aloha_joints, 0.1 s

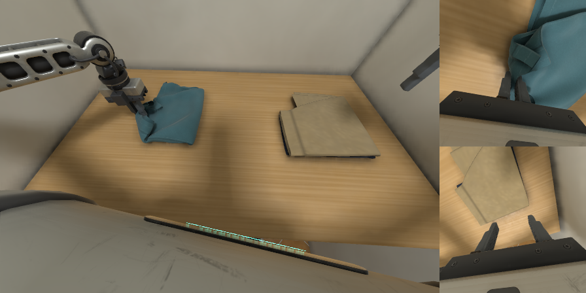R joints 122 60 -108 91 -74 99 31, 449 -346 231, 0 0 -100, -1 -100 0, 63. L joints 79 72 -88 101 -92 80 -139, 421 361 39, 1 -7 -100, 20 -98 7, 10. Torso joints 353. Base. Head 12 57. Camera 108 14 412, 53 11 -84, 20 -98 0
[1.375, 1.252, -1.528, 1.760, -1.600, 1.397, -2.434, 0.09, 2.123, 1.049, -1.886, 1.592, -1.299, 1.732, 0.534, 0.57, 0.353, 0.000, 0.000, 0.000, 0.203, 0.998]

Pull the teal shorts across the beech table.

[1.383, 1.237, -1.537, 1.766, -1.643, 1.430, -2.405, 0.34, 2.123, 1.049, -1.886, 1.592, -1.299, 1.732, 0.533, 0.57, 0.353, 0.000, 0.000, 0.000, 0.204, 0.998]
